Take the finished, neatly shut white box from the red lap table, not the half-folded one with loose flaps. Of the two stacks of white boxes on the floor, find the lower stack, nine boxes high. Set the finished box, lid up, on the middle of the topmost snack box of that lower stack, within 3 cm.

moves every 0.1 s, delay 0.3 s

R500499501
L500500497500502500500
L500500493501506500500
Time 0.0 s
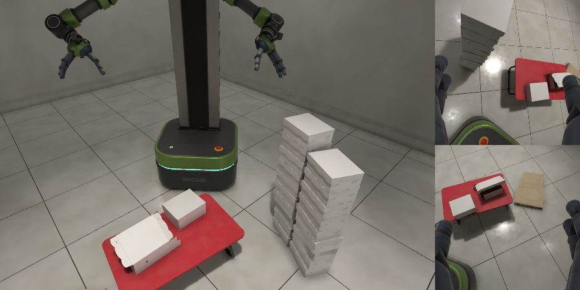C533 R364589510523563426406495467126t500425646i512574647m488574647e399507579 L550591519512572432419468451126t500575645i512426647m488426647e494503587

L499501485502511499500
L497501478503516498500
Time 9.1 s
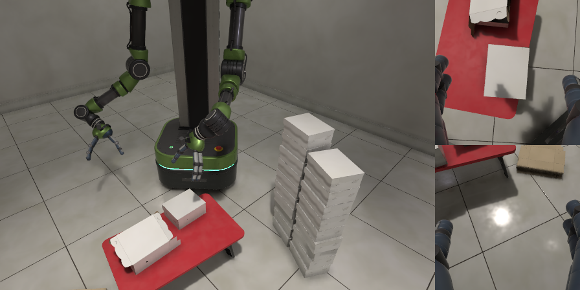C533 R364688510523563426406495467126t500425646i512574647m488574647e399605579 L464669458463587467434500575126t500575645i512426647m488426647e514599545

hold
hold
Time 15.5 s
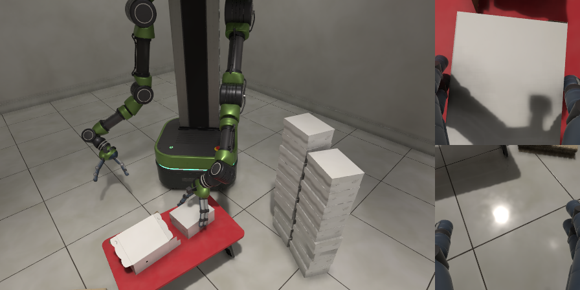C533 R364719510523563426406495467126t500425646i512574647m488574647e399637579 L469716444464587465430500572126t500575645i512426646m488426647e512618520

hold
Lt500491500i500509500m500508500
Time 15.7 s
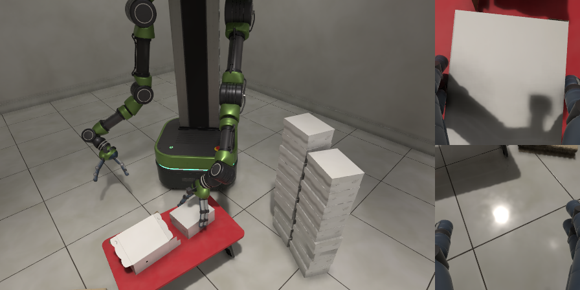C533 R364719510523563426406495467126t500425646i512574647m488574647e399637579 L469717444464587465430500572126t500575645i512426646m488426647e512617519

Lt500488500i500512500m500512500
Lt500493500i500511500m500505500
Lt500500501i500499500m500499500
Lt500494503i500503502m500503502
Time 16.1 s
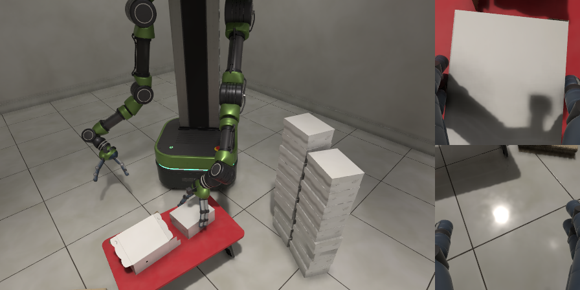C533 R364719510523563426406495467126t500425646i512574647m488574647e399637579 L469717444464587465430500572126t500574646i512428647m488428647e512617519

Lt500486504i500509503m500510503
Lt500482503i500514503m500514503
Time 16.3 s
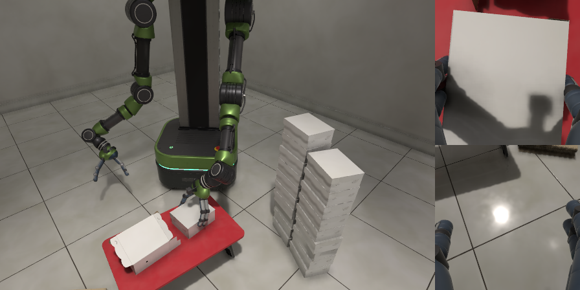C533 R364719510523563426406495467126t500425646i512574647m488574647e399637579 L469717444464587465430500572118t500569645i512434646m488433646e512617519

Lt500484503m500514503
L501493501i500515503m500514503
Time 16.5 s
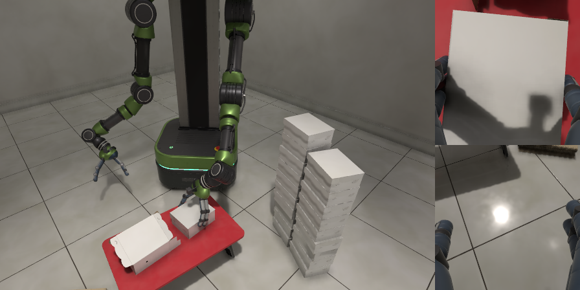C533 R364719510523563426406495467126t500425646i512574647m488574647e399637579 L469717444464587465430500572120t500569646i512432647m488431646e512617519

L502483502
L504469504
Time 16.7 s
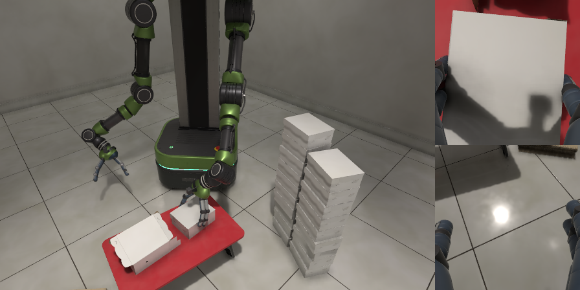C533 R364719510523563426406495467126t500425646i512574647m488574647e399637579 L469717444464587465430500572116t500566646i512433647m488432647e512617519

L507456506
L512445506500498500500
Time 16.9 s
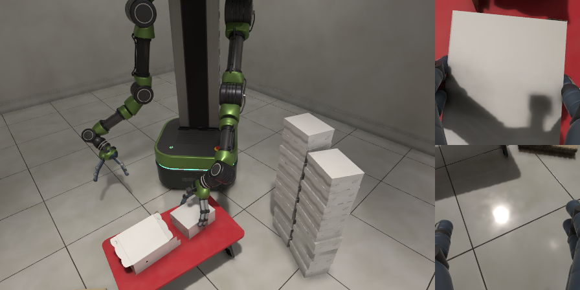C533 R364719510523563426406495467126t500425646i512574647m488574647e399637579 L469716444464587465430500572116t500566646i512433647m488433647e512617520

L517438505500496500500
L524435502500494500500
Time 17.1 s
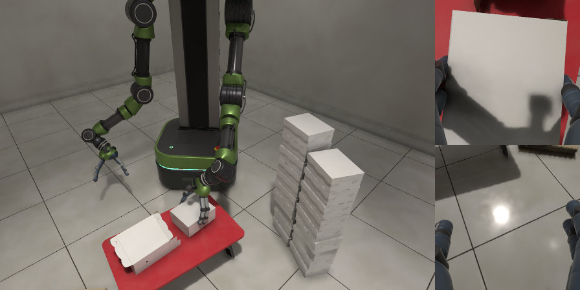C533 R364719510523563426406495467126t500425646i512574647m488574647e399637579 L470712444464587465430500572116t500566646i512433647m488433647e513621525

L530435499500492500500
L534436496500490500500
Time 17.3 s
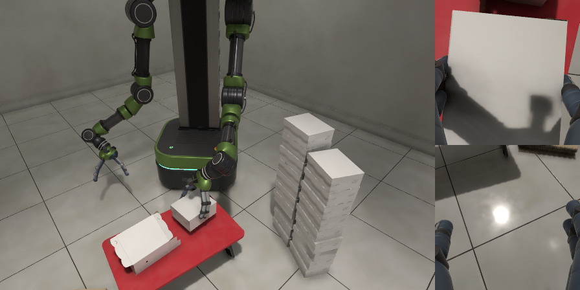C533 R364719510523563426406495467126t500425646i512574647m488574647e399637579 L471704445465587465430500572116t500566646i512433647m488433647e515626532

L536437494500489500500
L537439494500488500500
